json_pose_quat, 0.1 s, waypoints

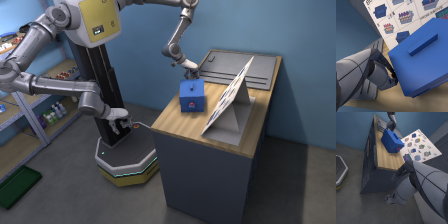R 550 -326 957, 0 0 -100, 34 94 0, 31, tips 13 18 134, 16 83 135, 7 47 80, -11 44 71. L 543 244 905, -2 1 -100, -83 -56 2, 10, tips 16 -32 133, 16 -70 135, 7 -47 70, -11 -46 63. Base. Camera 1301 -788 1700, -55 56 -62, 77 63 -11
{"right": {"position": [0.550, -0.326, 0.957], "rotation": [0.001, 0.173, 0.985, -0.001], "gripper": 0.031, "thumb": [0.013, 0.018, 0.134], "index": [0.016, 0.083, 0.135], "middle": [0.007, 0.047, 0.080], "ring": [-0.011, 0.044, 0.071]}, "left": {"position": [0.543, 0.244, 0.905], "rotation": [0.003, 0.882, -0.471, -0.012], "gripper": 0.010, "thumb": [0.016, -0.032, 0.133], "index": [0.016, -0.070, 0.135], "middle": [0.007, -0.047, 0.070], "ring": [-0.011, -0.046, 0.063]}, "base": [0.000, 0.000, 0.000]}

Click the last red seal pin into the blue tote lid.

{"right": {"position": [0.551, -0.325, 0.957], "rotation": [0.000, 0.171, 0.985, 0.000], "middle": [0.007, 0.048, 0.079], "ring": [-0.011, 0.043, 0.070]}, "left": {"position": [0.543, 0.244, 0.920], "rotation": [-0.002, 0.882, -0.471, -0.008], "gripper": 0.014, "thumb": [0.015, -0.029, 0.134], "index": [0.017, -0.071, 0.135], "middle": [0.007, -0.048, 0.076], "ring": [-0.011, -0.045, 0.069]}}
